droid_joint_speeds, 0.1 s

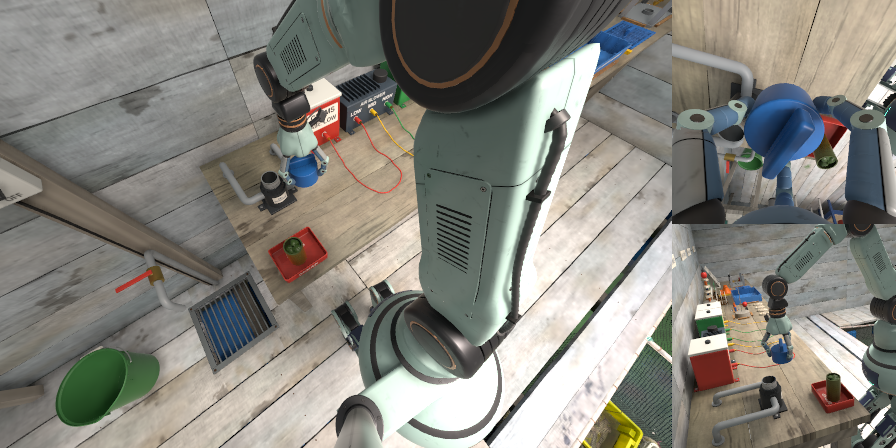R joints -8 12 105 -3 54 -163, 434 58 167, 0 -1 -100, -99 14 0, 73, tips 0 -44 146, 38 22 146, -38 23 146. Torso joints 217. Base. Camera 30 179 645, 40 -22 -89, -48 -88 0

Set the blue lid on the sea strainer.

[-0.34, 0.36, -0.65, -0.08, 0.29, 0.06, 0.59, 0.000, 0.000, 0.000, 0.000, 0.000, 0.000, 0.000, 0.000, 0.000, 0.000, 0.000, 0.000, 0.00]
